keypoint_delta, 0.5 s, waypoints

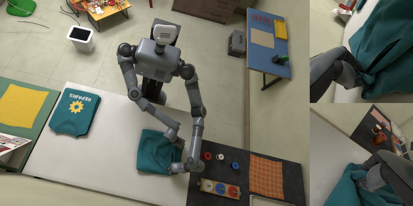R 337 1297 216, -6 100 1, 94 6 -33, 1, tips 15 37 124, 24 54 125, 6 54 126, -13 48 121. L 292 1294 25, -13 96 -26, 99 11 -10, 0, tips 11 -39 123, 24 -48 124, 6 -55 128, -13 -48 121. Base. Camera 1324, 12 92 38, 99 -13 0

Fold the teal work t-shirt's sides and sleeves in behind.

R460453508508501501499500503t508543475i498475487m500484491r500500500 L473456506483500503483497504t512461478i498522488m500520489r499500500 B500500500
